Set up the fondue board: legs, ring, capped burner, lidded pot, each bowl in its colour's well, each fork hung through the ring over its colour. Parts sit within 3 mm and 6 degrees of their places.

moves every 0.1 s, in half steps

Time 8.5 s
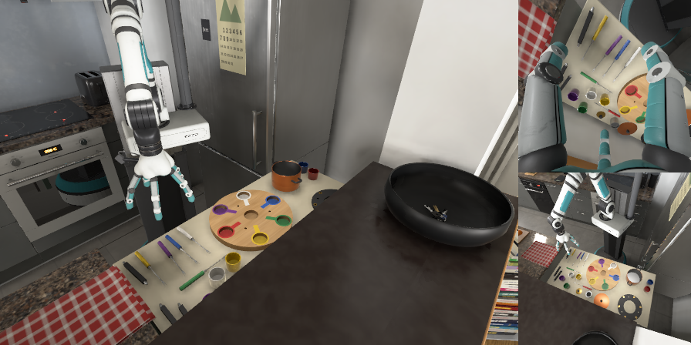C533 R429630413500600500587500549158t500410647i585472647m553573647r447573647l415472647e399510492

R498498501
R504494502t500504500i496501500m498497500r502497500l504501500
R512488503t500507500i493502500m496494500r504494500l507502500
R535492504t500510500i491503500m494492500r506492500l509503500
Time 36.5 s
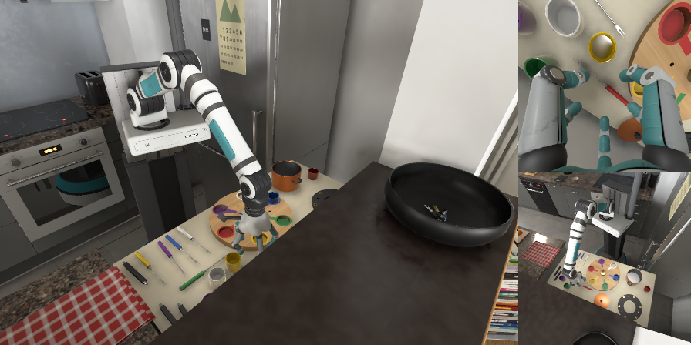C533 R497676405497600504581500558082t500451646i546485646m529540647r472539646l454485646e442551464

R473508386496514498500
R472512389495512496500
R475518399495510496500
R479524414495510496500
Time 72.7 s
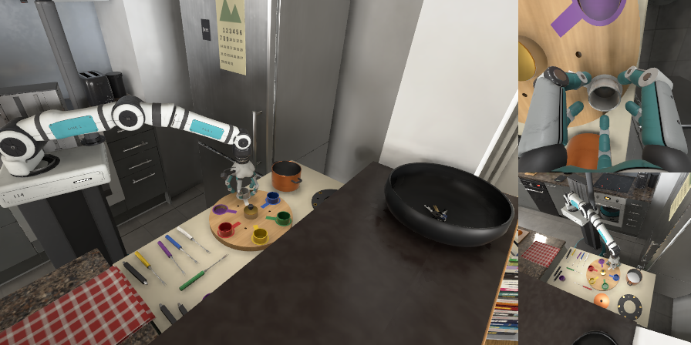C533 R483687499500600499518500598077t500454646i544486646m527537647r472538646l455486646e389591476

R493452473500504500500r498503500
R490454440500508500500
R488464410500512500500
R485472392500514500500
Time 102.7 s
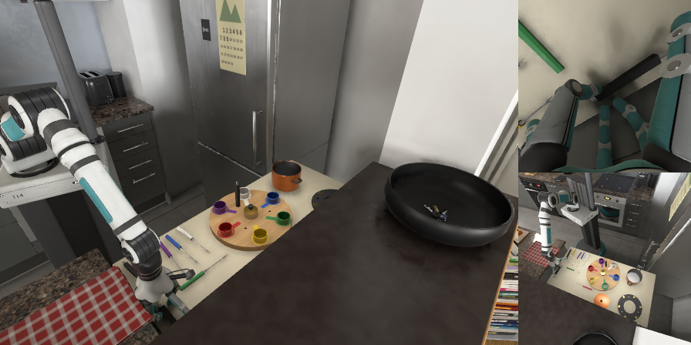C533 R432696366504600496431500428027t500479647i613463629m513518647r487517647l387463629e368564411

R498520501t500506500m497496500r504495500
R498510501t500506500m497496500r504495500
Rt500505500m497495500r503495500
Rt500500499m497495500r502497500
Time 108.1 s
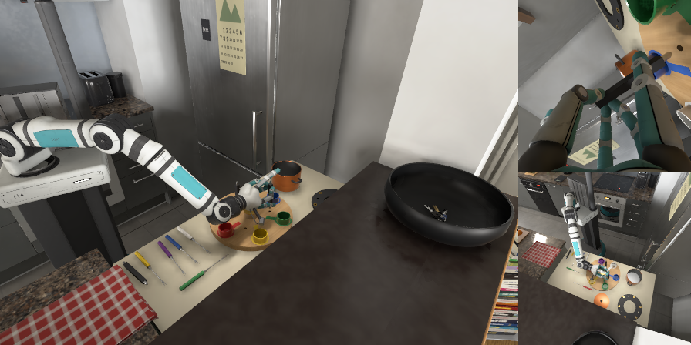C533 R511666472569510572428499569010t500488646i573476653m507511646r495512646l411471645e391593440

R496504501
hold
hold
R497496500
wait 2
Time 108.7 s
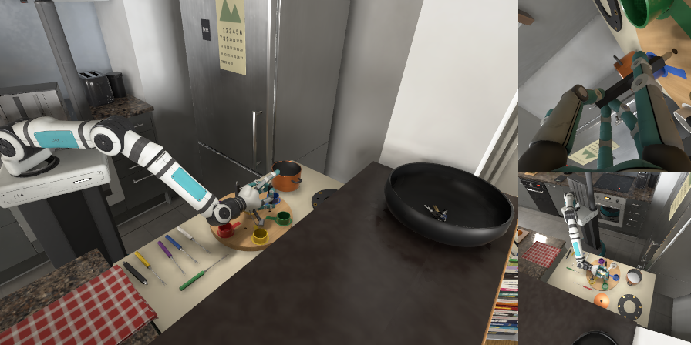C533 R511667472569510572428499569010t500488646i573476653m507511646r495512646l411471645e391594440

hold
R497498500
R496502498
R494506499
R496510501
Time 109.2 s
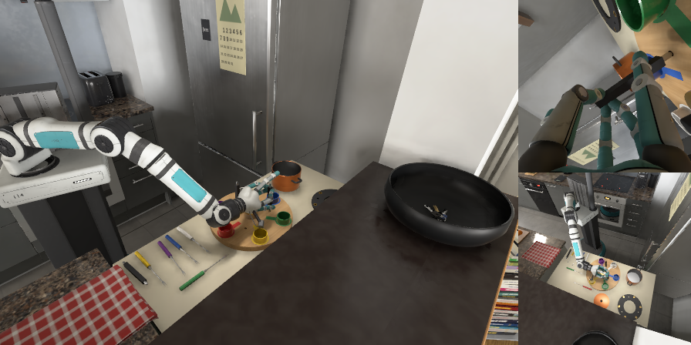C533 R510668471569510572428499569010t500488646i573476653m507511646r495512646l411471645e391595439

R497514502498500501500
R498516504
R497518502
R498518501
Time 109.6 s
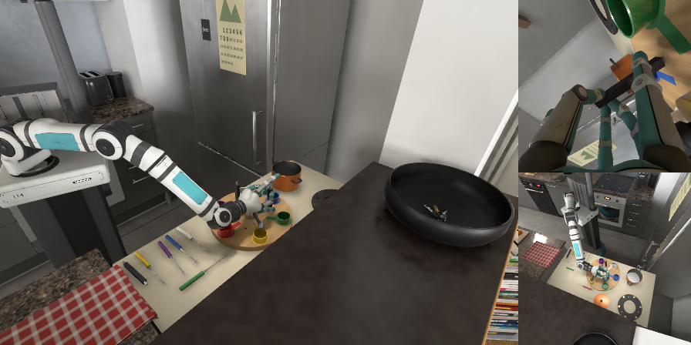C533 R511671471568511572428500569009t500488646i573476653m506511646r494511646l411471645e391597440

R498510501
R497498502
hold
hold
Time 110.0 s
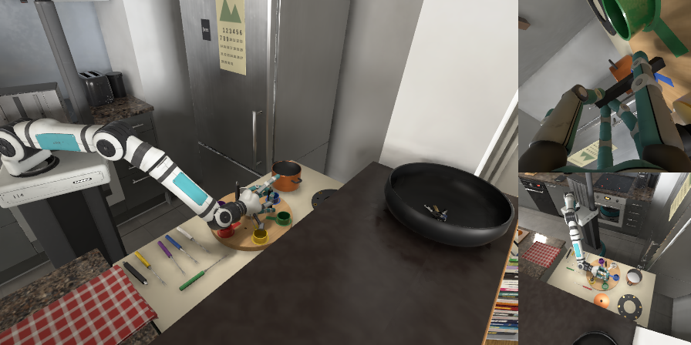C533 R511672472568511572428499569009t500488646i573476653m506511646r494511646l411471645e391598440

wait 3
Rt500494498i506498498m504505500r496505500
Rt500492499
Rt500492499
Rt500491499i506498498m503505500r496505500
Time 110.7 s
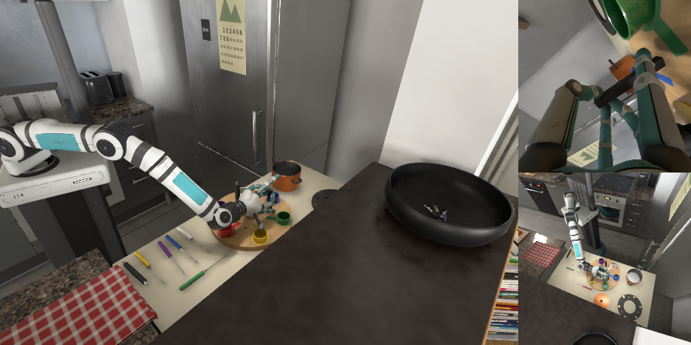C533 R511672472568511572428499569020t500481645i578474652m509515646r491515645l411471645e391598440

Rt500490501i505498498m504505500r496504500
Rt500493502i505498498m505505501r495505501
Ri506498497m505504501r495504501
Ri505498497
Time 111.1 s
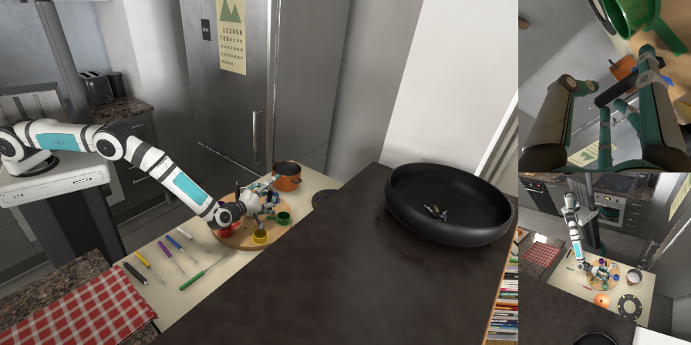C533 R511672472568511572428499569036t500472646i583473649m514520646r486520646l411471645e391598440

Ri505498497
hold
hold
R497488502i506499497
R497478502
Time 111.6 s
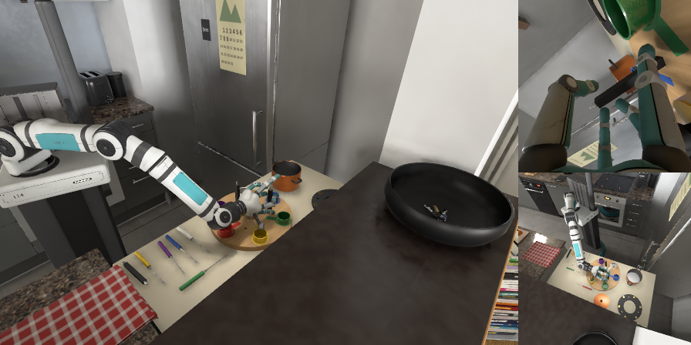C533 R511671472568511572428499569039t500471647i583473650m516522646r484522646l411471645e391597440

R497464500
R497454500
R497460500
R497472502
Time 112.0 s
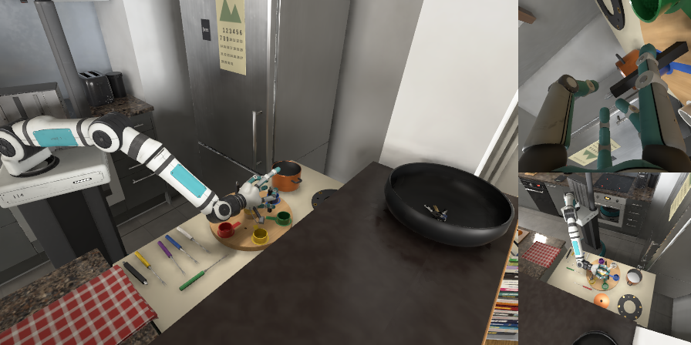C533 R511663472569511572428499569039t500471647i584473649m516522646r484522646l411471645e390591440

R497486502
hold
hold
hold
hold
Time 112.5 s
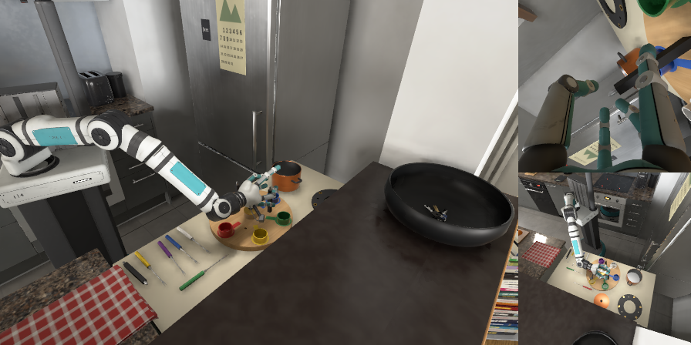C533 R511662472568511572428499569039t500471647i584473649m516522646r484522646l411471645e390589440

R490488497496498501500t500501500i529490480l476493484
R480480490490496503500t500505498i528491481m498497499r502497499l478493486
R454478474479492508500t500502500i524492482m500499500r500499500l481494486
R429484461465488513500t500502499i510497491m499498499r501499499l494498494
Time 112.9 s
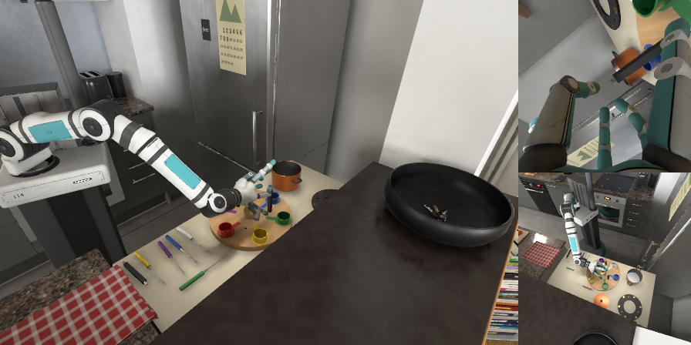C533 R504659468565523573425504566035t500474646i610464632m515520646r485520646l389464631e388581438

R412490451455484513500t500506498i501500499m497495498r503496498l501500500
R402500445448478514500t500500501i502499498m500501501r500501501l496499496
R398506443445476513500m501502501l496499496
R397508444445474513500l493498494
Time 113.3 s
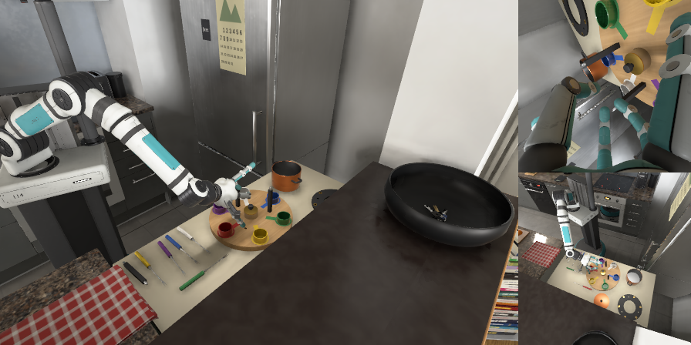C533 R482661455550556566415519549034t500475647i612463629m515520646r485520646l391465633e378561435

R397510444446472510500l496499496
R397514444446470510500
R397516444446466510500l497499497
R400518445447464509500
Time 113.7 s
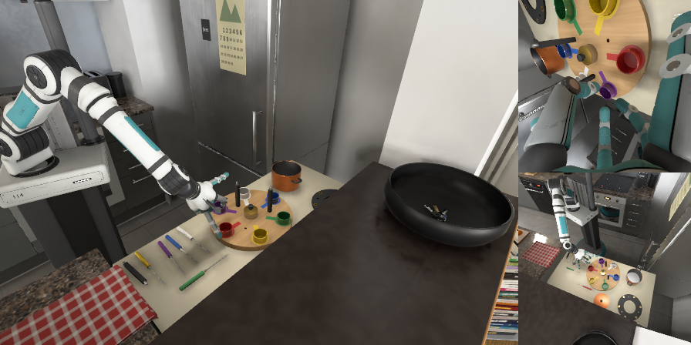C533 R459665443532582548405527518035t500474647i613463629m515521647r485521647l390465632e368547435

R400520445450464510500
R400520445452462508500
R400522445453460510500
R398524446456458510500
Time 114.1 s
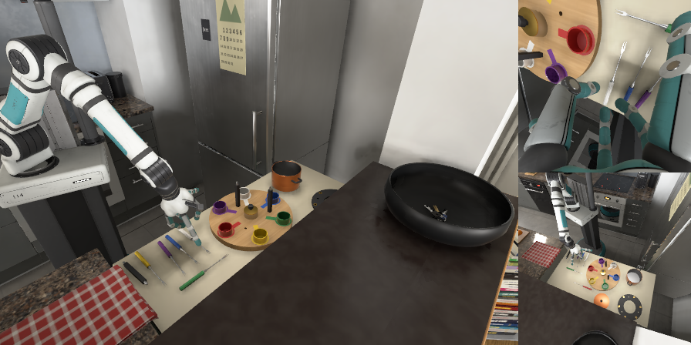C533 R437671430516596522404521481035t500474647i613463629m515521647r485521647l388464631e359538437

R399526448458458511500
R401528446461456511500
R401530446465456513500
R400532445469456513500
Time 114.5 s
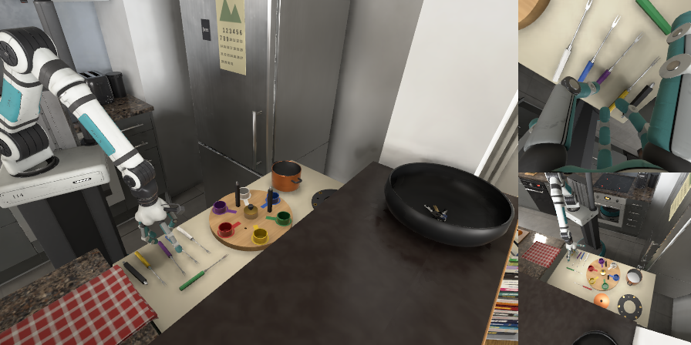C533 R415677417505600499415503447035t500474647i613463629m515521647r485521647l388464630e354534438

R401536446475456513500
R402540448478458514500
R413540453485464513500
R427540462489470513500
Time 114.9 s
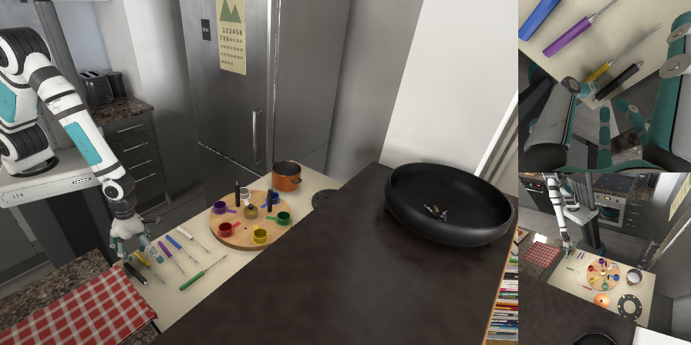C533 R395686406497599486434488425035t500474647i613463629m515521647r485521647l388464630e352534435

R451536474494480509500
R475526486498490507500
R489512496
R496502501
